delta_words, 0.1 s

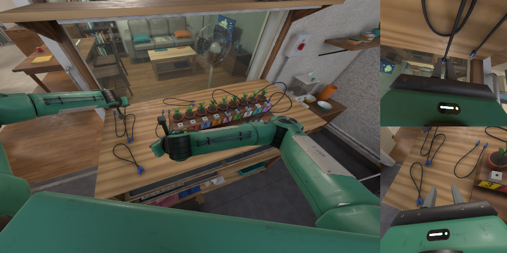R -141 471 320, -52 66 53, 72 0 70, 38. L -430 538 646, -15 75 65, -96 4 -26, 11. Base. Head 6 49. Camera 598, 0 76 65, 100 0 0

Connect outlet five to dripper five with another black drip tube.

R near 1 L right 12 up 50 near 21 tipaway 2 ccw 4 tipright 4 close 11 B500500500 E500500
